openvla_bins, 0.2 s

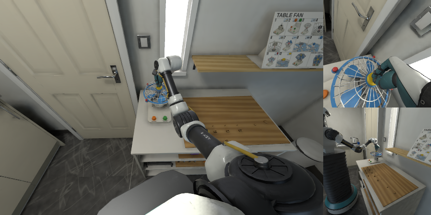R -17 -152 783, -1 66 75, -58 -61 53, 0, tips 15 42 124, 24 50 125, 6 50 125, -10 40 65, -21 39 58. Base. Head -26 47. Camera 705, 1 -67 -74

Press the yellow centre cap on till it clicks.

129 132 131 128 128 128 0 128 130 127 128 127 128 128 127 128 128 128 127 129 128 127 128 128 128 128 128
